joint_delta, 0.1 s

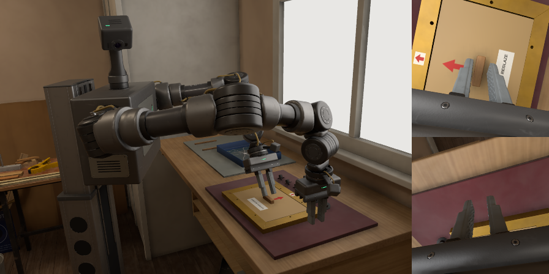R joints 105 23 -119 72 -69 22 27, 632 -258 73, 1 6 -100, -93 -37 -3, 21. L joints 97 8 -104 99 -50 -8 115, 529 -67 63, 21 -43 -88, -90 -43 0, 23. Torso joints 669. Base. Camera 394 -1080 556, -6 96 -28, 100 5 -5

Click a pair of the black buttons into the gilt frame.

R467484558475522509577500 L514530510516492516493500 B500500500
